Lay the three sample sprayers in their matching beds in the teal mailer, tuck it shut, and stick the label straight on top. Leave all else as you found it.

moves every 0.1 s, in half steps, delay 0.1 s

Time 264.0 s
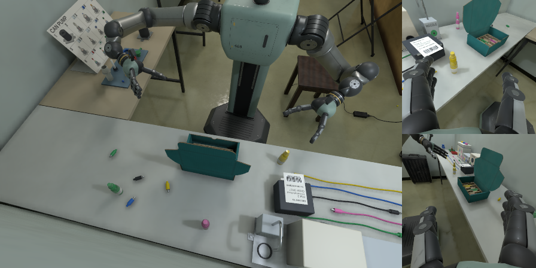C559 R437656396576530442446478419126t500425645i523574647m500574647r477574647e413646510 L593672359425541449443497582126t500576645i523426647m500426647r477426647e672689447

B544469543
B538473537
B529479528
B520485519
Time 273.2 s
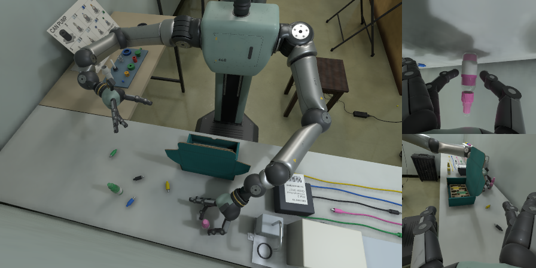C559 R431656367583530452457478412126t500424645i523603629m500574647r477603629e392647477 L499697272429556456553500415035t500528645i523401633m500475647r477401633e603659358

Lt500498499m500504499
Lt500493498i500498498m500510497r500498498
Lt500490497i500501501m500517494r500501501
Lt500487496i500504503m500518493r500504503
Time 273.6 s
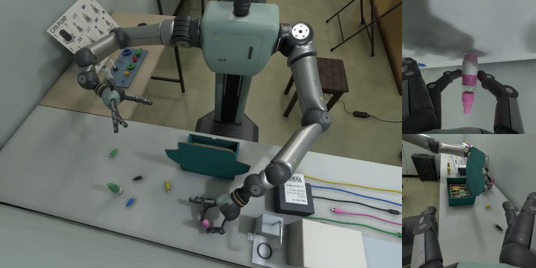C559 R431656367583530452457478412126t500424645i523603629m500574647r477603629e392647477 L499697272429556456553500415025t500523644i523402633m500480646r477402633e603660358

L504494501i500505504r500506504
L507480504t500488496i500506504m500517494r500506504
L514460505i500506504r500507504
L536442512503500500500r500507504
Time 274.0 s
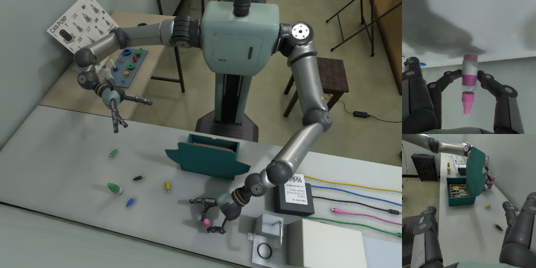C559 R431656367583530452457478412126t500424645i523603629m500574647r477603629e392647477 L500695273430556456553500415024t500522644i523408638m500481646r477409638e604659358

L560432519506498497500i500506503r500507504
L572424520506496497500i500505503r500507504
L571424522506498497500i500506503r500507504
L571424522506498497500i500506503r500506503
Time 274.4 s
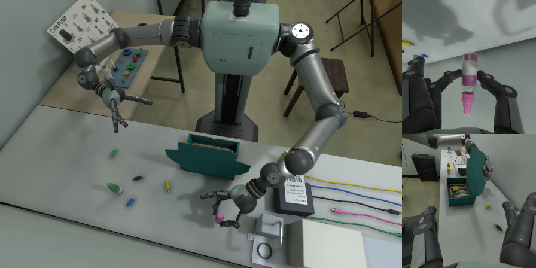C559 R431656367583530452457478412126t500424645i523603629m500574647r477603629e392647477 L514678277432559457555502416024t500522644i523415642m500481646r477418643e617652359

L574422522506498497500
L574424522506498497500i500504502
L571424522504498499500
L568428525506498497500
